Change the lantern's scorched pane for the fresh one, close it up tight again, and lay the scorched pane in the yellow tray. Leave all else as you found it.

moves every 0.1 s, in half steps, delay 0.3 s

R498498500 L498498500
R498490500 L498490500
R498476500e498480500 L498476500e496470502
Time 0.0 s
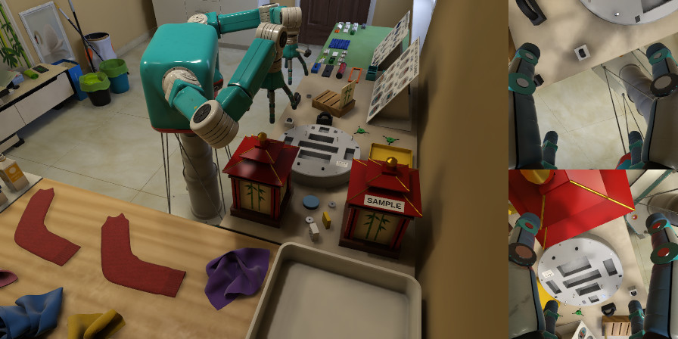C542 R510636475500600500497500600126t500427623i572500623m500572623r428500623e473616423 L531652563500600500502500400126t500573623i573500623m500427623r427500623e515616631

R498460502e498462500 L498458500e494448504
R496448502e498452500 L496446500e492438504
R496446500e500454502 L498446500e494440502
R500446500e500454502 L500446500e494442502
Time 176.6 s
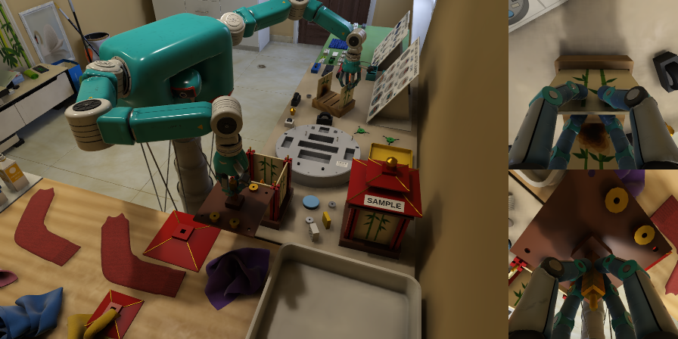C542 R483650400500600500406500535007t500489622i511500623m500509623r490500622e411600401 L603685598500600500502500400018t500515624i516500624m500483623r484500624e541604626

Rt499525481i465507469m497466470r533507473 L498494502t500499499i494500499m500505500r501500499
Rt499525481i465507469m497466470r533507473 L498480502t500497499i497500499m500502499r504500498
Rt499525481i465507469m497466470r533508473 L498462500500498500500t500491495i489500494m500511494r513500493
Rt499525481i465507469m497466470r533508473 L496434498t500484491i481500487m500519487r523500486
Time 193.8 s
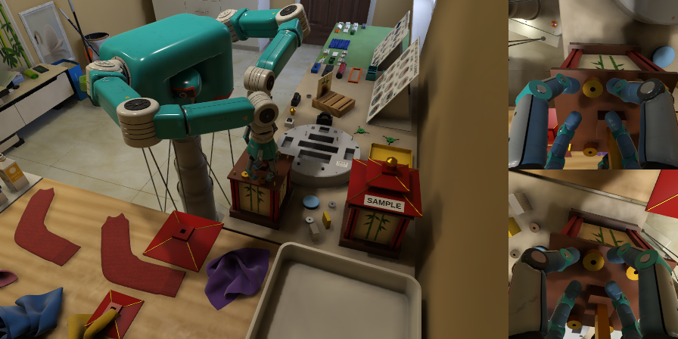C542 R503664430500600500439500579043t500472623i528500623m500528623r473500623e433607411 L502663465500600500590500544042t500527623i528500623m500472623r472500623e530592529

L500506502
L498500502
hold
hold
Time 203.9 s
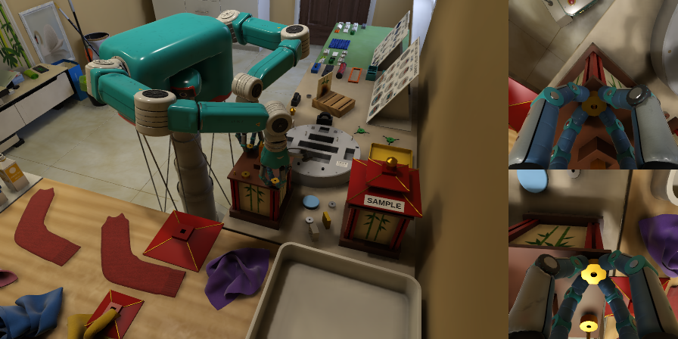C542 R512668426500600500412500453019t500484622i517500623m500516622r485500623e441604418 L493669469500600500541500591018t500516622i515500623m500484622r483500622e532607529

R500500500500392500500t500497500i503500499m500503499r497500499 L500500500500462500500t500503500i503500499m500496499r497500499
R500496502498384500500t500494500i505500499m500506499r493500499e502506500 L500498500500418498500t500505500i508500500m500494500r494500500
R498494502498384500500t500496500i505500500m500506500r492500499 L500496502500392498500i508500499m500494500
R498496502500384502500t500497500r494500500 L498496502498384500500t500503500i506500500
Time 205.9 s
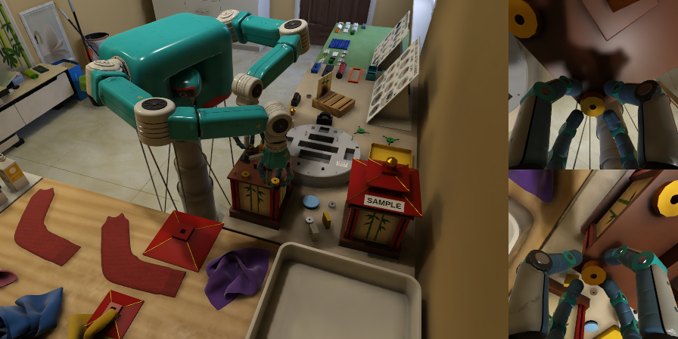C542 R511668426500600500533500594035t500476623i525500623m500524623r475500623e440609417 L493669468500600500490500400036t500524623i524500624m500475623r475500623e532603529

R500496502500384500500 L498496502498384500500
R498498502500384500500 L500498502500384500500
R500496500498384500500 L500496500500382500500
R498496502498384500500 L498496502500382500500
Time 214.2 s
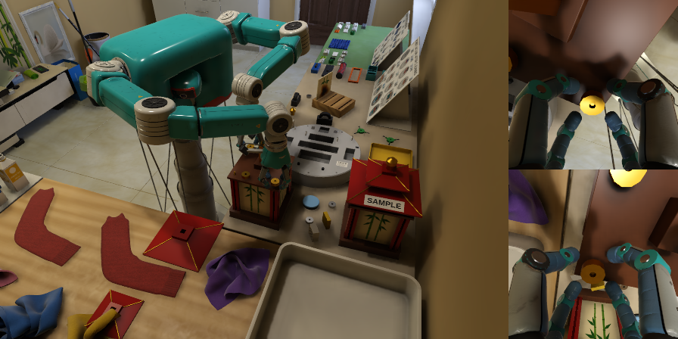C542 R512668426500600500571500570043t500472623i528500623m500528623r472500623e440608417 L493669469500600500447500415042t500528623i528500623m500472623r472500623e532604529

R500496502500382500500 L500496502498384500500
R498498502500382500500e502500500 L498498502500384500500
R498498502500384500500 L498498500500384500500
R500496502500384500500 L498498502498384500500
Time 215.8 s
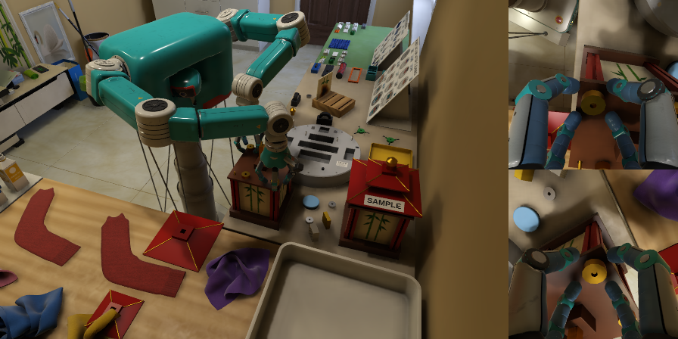C542 R512668426500600500401500510043t500472623i528500623m500528623r472500623e440610417 L493670469500600500584500554042t500528623i528500623m500472623r472500623e530597528

R498496502500508500500t500504500i495500500m500495500r505500500 L498498500500554500500t500496498i493500497m500507497r507500497
R498498502500516500500t500504498i494500497m500496498r504500498 L498498500500594500500t500491496i486500493m500514493r513500494
R498498502500552500500t500510495i486500493m500489494r509500495 L500498502500612500500t500485492i479500488m500521488r520500489
R498498502500592500500t500513493i482500490m500484491r514500492 L500496502500614500500
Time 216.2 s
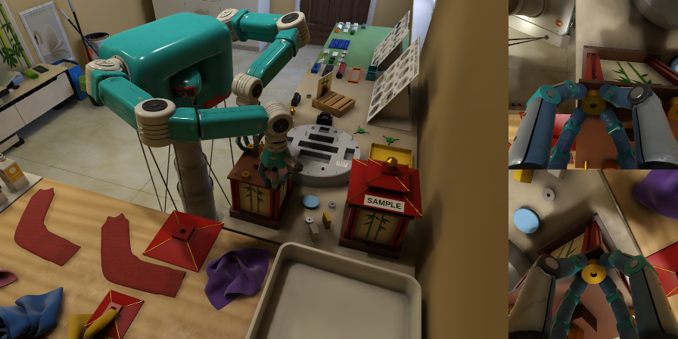C542 R512668426500600500401500513023t500483624i518500624m500518623r482500623e440610417 L493670469500600500590500543022t500518623i518500623m500482623r482500623e530597528

R498496502500612500500t500512494i483500491m500485492 L498496500500616500500t500489494i484500491m500516491r515500492
R498496502500616498500m500486493e498494498 L498496500500616498500t500491496i487500494m500513494r512500495
R498496502500616498500i484500492 L498494500500616498500e500504500
R498496502500616500500 L498494500500616500500t500490495i485500492m500515492r514500493
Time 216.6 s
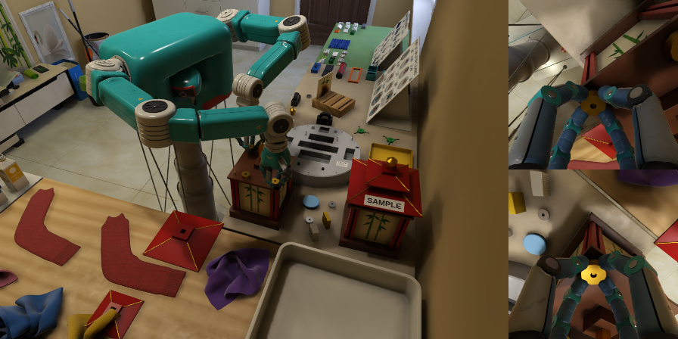C542 R512669426500600500418500558019t500484623i516500623m500516622r484500622e440610417 L493670469500600500593500463018t500516622i516500622m500484622r484500621e531600529

R498496502500616500500t500512494i483500491m500485492r514500493 L498496500500616500500t500491495i486500493m500513493r512500494
R498496502500616500500t500511494i484500492m500486493r513500494 L498496500500616500500t500490495i485500492m500515492r513500493
R498496502500618498500e500494500 L498496500500618500500t500489494i483500491m500517491r515500492
R498496502500616498500 L498496500500616500500t500490495i485500492m500515492r513500493
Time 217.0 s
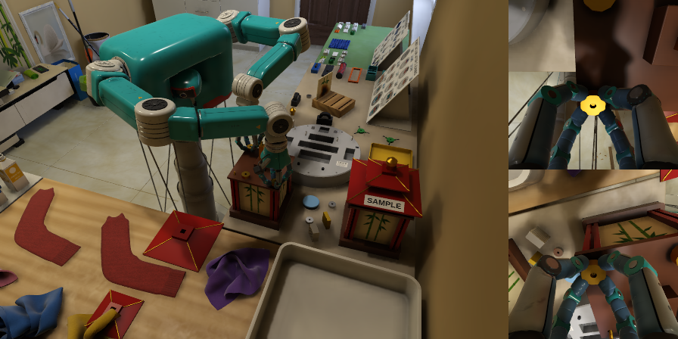C542 R512669426500600500491500600019t500484623i516500623m500516622r484500622e440609417 L493670469500600500532500405019t500516622i516500622m500484622r484500622e531601529

R498496504500616498500 L496496500500616498500t500489494i483500491m500517491r515500492
R498496502500616500500 L496496500500616498500t500487493i481500489m500519489r517500490
R498496502502616500500t500512494m500485493r514500493e502490502 L496496500500616500500m500520489r519500490
R498496504500616498500t500511494m500486493r513500493 L496496500500616500500
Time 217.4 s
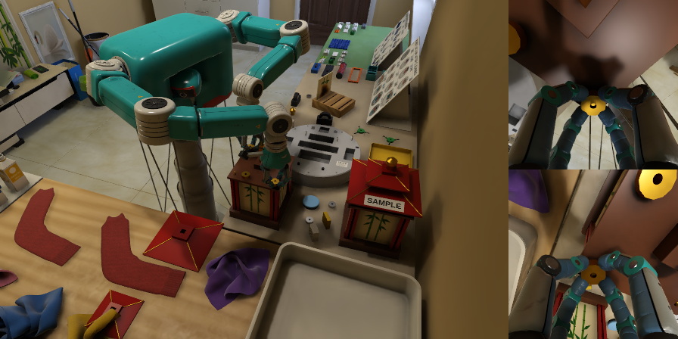C542 R512669426500600500571500571019t500484623i516500623m500516622r484500622e440609417 L493670469500600500448500414019t500516622i516500622m500484622r484500622e532603529

R498496504500616498500 L496496502500616500500i481500489
R498496502500616498500t500512494m500484492r514499492 L496496502502616500500
R498496502500614498500t500513493i482499490m500482490r516499491 L496496502502616500500
R498496502500614500500t500512494i484499491m500484492r514499493e502492502 L496496502500616500500t500489494i484500491m500517491r515500491
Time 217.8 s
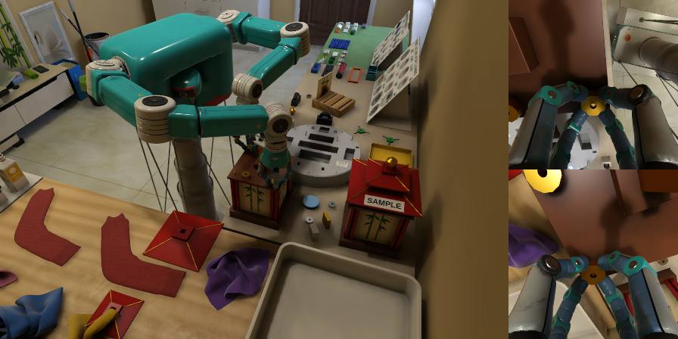C542 R512669426500600500600500492019t500485623i516500623m500517622r484500622e440607417 L493670469500600500401500484018t500516622i516500622m500484622r484500622e532605529

R498496502502616500500t500511495i485499492m500485493r513499494 L496496502500616500500t500488493i482500490m500519489r518500490
R500496502500618498500 L496496502500616500500t500487493i481500489m500520489r519500489
R498496502500616498500 L496496502502616500500
R498496502500614498500e502492500 L498496502502616500500
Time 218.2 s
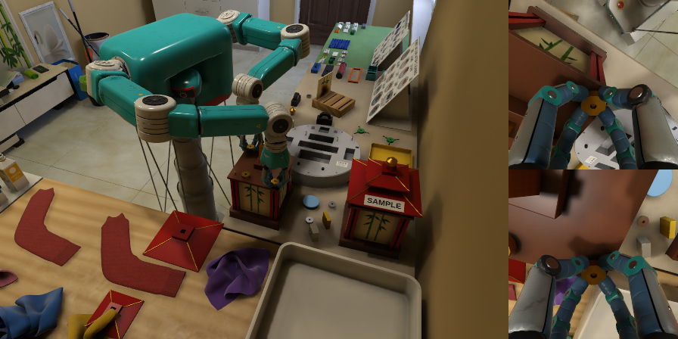C542 R512669426500600500559500419019t500485623i516500623m500517622r484500622e441607417 L493670469500600500424500565019t500516622i516500622m500484622r484500622e532606529

R498496502500616500500i485499492 L498496502500616500500
R498496502500616500500 L498496502500608500500t500489494i484500491m500516491r515500491
R498496502500616498500t500511494e500492502 L498496502500568500500t500491496i487500494m500513494r512500494
R498496502500608498500t500512494i483499492m500484492r514499493
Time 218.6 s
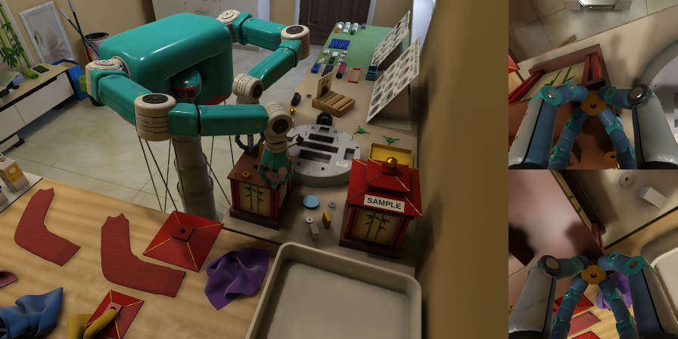C542 R512669426500600500476500403019t500485623i516500623m500517623r484500622e441606417 L493670469500600500500500600018t500516622i516500622m500485622r484500622e532607529

R498496502500568500500t500511494i484499492m500485492r513499493
Ri483499491m500484491r513499493 Lm500513493
Ri484499492m500485492r512499494
Ri484499492r512499494
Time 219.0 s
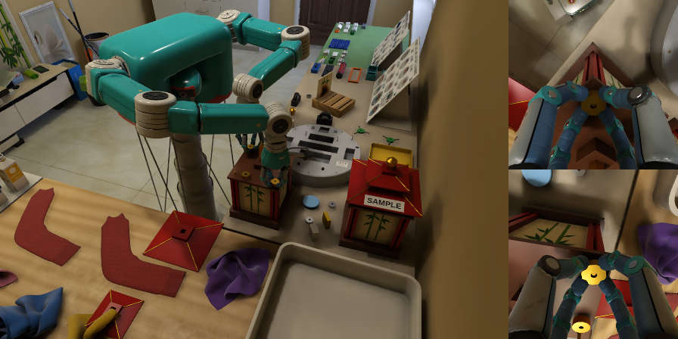C542 R512669426500600500414501449019t500485623i516500623m500517623r484500622e441604417 L493670469500600500540500592019t500516622i516500622m500484622r484500622e532608529

Rt500508496i488499494m500489495r509500496 Lt500493496i490500495m500510495r510500495
R498496502500498500500t500503499i496500499m500496499r503500499 Lt500498499i497500499m500504499r503500499
R498496502500486500500t500499500i501500500m500501500r499500500 Lt500501500i501500500m500499500r499500500
R498496502500448500500t500498500i502500500m500502500r498500500 L498496502500498500500t500502500i502500500m500498500r498500500
R498496502498408500500t500497500i503500500m500503500r497500500 L498496502500488500500t500503500i503500500m500497500r497500500
R498496502498388500500t500496500i504500500m500504500r496500500e500504500 L498498502500448500500t500504500i504500500m500496500r496500500
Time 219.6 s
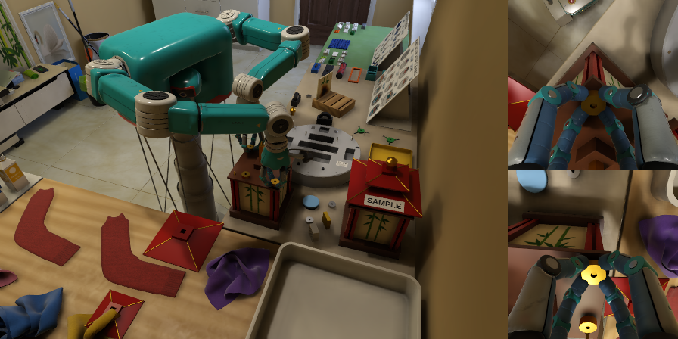C542 R512669426500600500412500453019t500484623i517500623m500517623r484500622e441604418 L493670469500600500540500592020t500517622i516500622m500484622r483500622e532608529

R498498502500384502500t500489499i510500499m500511499r489500500 L498498502500406500500t500508500i509500500m500491500r491500500
R498498502500384502500t500491500m500509500r491500501 L498498500500388500500t500507500m500491500
R498498500500382500500i506500500m500506500e500504498 L500498500500384500500t500506501i507500501r494500501
R498496500500384500500 L500496502498382498500
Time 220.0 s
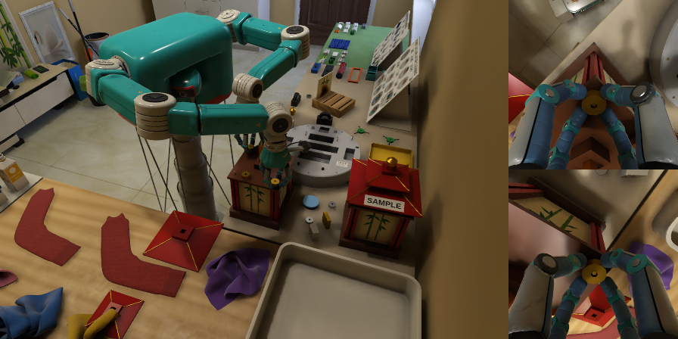C542 R512669426500600500453500412026t500481623i520500624m500520623r481500622e441605417 L493670469500600500523500597026t500520622i519500622m500481623r480500622e532607529

R498496502500384500500r499500500 L498496502498382498500
R498498502500384502500 L498496502500384500500i501500500r499500500
R498498500500384502500e500504500 L498498500500384502500
R500496500500382500500 L500498500498384500500e500494500
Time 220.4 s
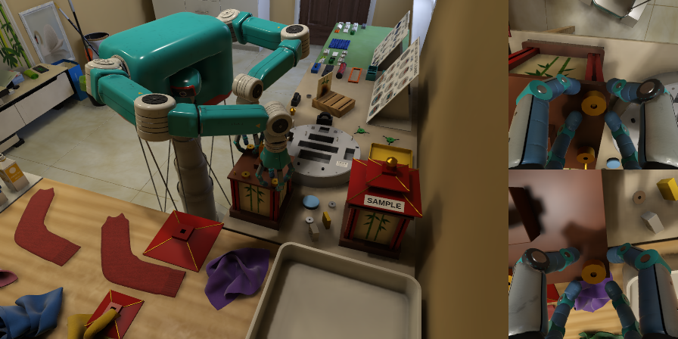C542 R512669426500600500537500407043t500472623i528500623m500528623r472500623e440606417 L493670469500600500442500581042t500528623i527500623m500473623r473500623e532607529

R500496502500382500500 L500496502498384500500
R498494502500382500500 L498494500498382500500
R498500502498384502500 L498500502500382500500
R500498500498384500500e500498500 L498498500500384500500
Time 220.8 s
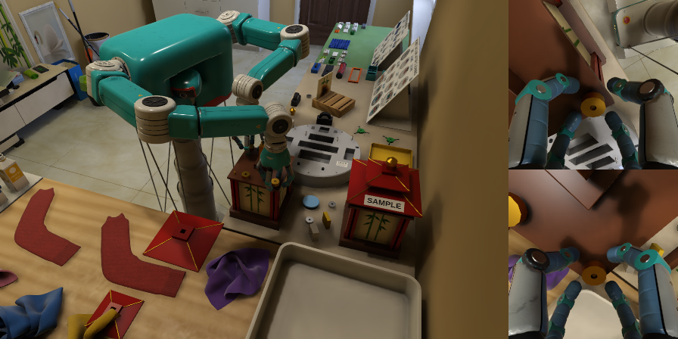C542 R512669426500600500595500469043t500472623i528500623m500528623r472500623e440608417 L493670469500600500400500508043t500528624i528500623m500472623r472500623e532606529

R500496500500384500500 L498496500498384500500
R498494500500384502500 L498496502498384500500
R498498502500384502500 L500498502500384500500
R500498502500384500500 L500498502500384500500
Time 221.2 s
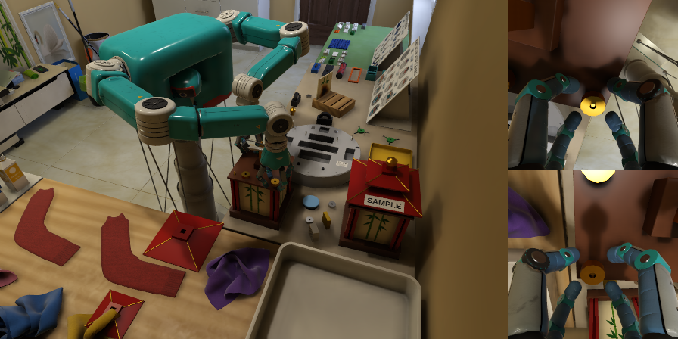C542 R512669426500600500585500553043t500472623i528500623m500528623r472500623e440608417 L493670468500600500430500428043t500528624i528500623m500472623r472500623e532604529

R500498502500384500500e498498500 L498498500498384500500
R498496502500384500500 L498496502498384500500
R498496502500384500500 L498496502500384500500e496488498
R498498500498384500500 L500498502500384500500
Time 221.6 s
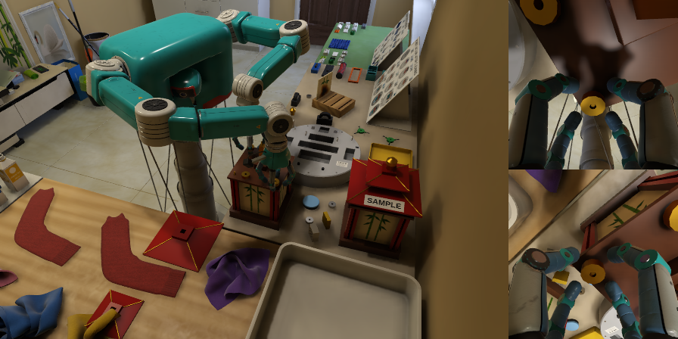C542 R512669426500600500514500599043t500472623i528500623m500528623r472500623e440610417 L493670468500600500510500400043t500528624i528500623m500472623r472500623e531603529

R500498500498384500500 L498498500500384500500
R500496502500382500500 L498496502498382500500
R498496502500390502500 L498496502498382500500
R498496502500432500500 L500498502500384500500
